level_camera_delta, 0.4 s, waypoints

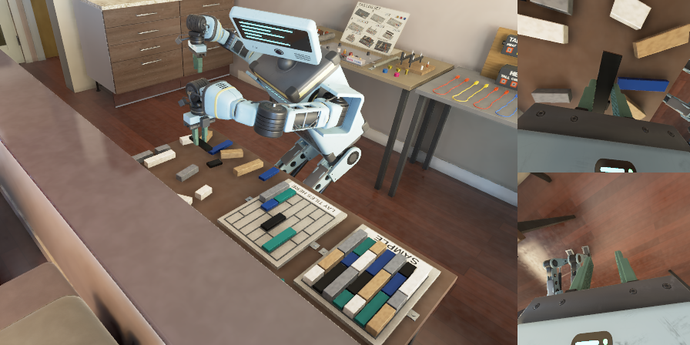R -254 676 1801, 0 100 -1, -48 1 88, 41. L -183 770 1289, -1 100 0, 75 0 66, 28. Base. Camera 842, 3 58 82, 100 -6 0

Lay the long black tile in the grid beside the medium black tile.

R500500500 L558485393500444500494
